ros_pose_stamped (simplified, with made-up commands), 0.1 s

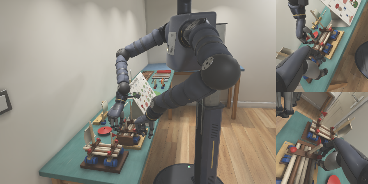R 443 58 97, 0 0 -100, 61 79 0, 13, tips 15 33 124, 24 60 125, 6 61 125, -10 40 66, -21 39 59. L 311 205 122, 0 0 -100, -55 84 0, 20, tips 15 -29 125, 23 -64 125, 7 -65 125, -10 -40 66, -21 -39 60. Base. Camera 429 975 620, -11 -94 -33, -99 14 -7
right_pose: {position: {x: 0.4434, y: 0.0577, z: 0.0975}, orientation: {x: 0.325, y: 0.946, z: -0.001, w: 0.002}}
right_gripper: {position: 0.0126}
right_thumb: {thumb_x: 0.0153, thumb_y: 0.0330, thumb_z: 0.1243}
right_index: {index_x: 0.0238, index_y: 0.0605, index_z: 0.1252}
right_middle: {middle_x: 0.0059, middle_y: 0.0607, middle_z: 0.1250}
right_ring: {ring_x: -0.0098, ring_y: 0.0401, ring_z: 0.0657}
right_little: {little_x: -0.0214, little_y: 0.0392, little_z: 0.0594}
left_pose: {position: {x: 0.3112, y: 0.2054, z: 0.1225}, orientation: {x: 0.285, y: -0.958, z: 0.001, w: 0.002}}
left_gripper: {position: 0.0204}
left_thumb: {thumb_x: 0.0150, thumb_y: -0.0289, thumb_z: 0.1248}
left_index: {index_x: 0.0234, index_y: -0.0638, index_z: 0.1250}
left_middle: {middle_x: 0.0067, middle_y: -0.0648, middle_z: 0.1254}
left_ring: {ring_x: -0.0097, ring_y: -0.0401, ring_z: 0.0659}
left_little: {little_x: -0.0213, little_y: -0.0387, little_z: 0.0595}
base: {forward: 0.0000, left: 0.0000, turn_left: 0.000}

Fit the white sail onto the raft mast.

right_pose: {position: {x: 0.4435, y: 0.0575, z: 0.0975}, orientation: {x: 0.325, y: 0.946, z: -0.002, w: 0.002}}
right_gripper: {position: 0.0051}
right_thumb: {thumb_x: 0.0153, thumb_y: 0.0364, thumb_z: 0.1242}
right_index: {index_x: 0.0238, index_y: 0.0555, index_z: 0.1252}
right_middle: {middle_x: 0.0059, middle_y: 0.0567, middle_z: 0.1250}
right_ring: {ring_x: -0.0099, ring_y: 0.0395, ring_z: 0.0655}
right_little: {little_x: -0.0212, little_y: 0.0393, little_z: 0.0593}
left_gripper: {position: 0.0203}
left_thumb: {thumb_x: 0.0152, thumb_y: -0.0292, thumb_z: 0.1248}
left_middle: {middle_x: 0.0067, middle_y: -0.0647, middle_z: 0.1255}
left_ring: {ring_x: -0.0098, ring_y: -0.0404, ring_z: 0.0661}
left_little: {little_x: -0.0208, little_y: -0.0388, little_z: 0.0588}
